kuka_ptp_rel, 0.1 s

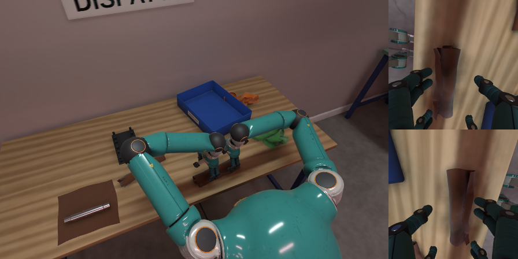R joints 105 50 -62 123 84 -97 -94, 422 -55 76, 21 3 -98, -97 -16 -21, 79, tips 0 -49 145, 12 47 147, -12 47 147. L joints 133 53 -93 124 -85 76 108, 409 53 79, 20 4 -98, 96 16 21, 79, tips 0 49 145, 12 -47 147, -12 -47 146. Torso joints 410. Base. Camera -138 345 977, 64 -27 -72, -38 -93 1

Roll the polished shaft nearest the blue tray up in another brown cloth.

R: PTP_REL {A1 -0.38, A2 0.01, A3 -0.14, A4 -0.49, A5 -1.15, A6 0.68, A7 -0.68}
R: GRIP(79.4)
L: PTP_REL {A1 -0.34, A2 -0.34, A3 -0.32, A4 -0.76, A5 -1.02, A6 -0.10, A7 -0.31}
L: GRIP(79.4)
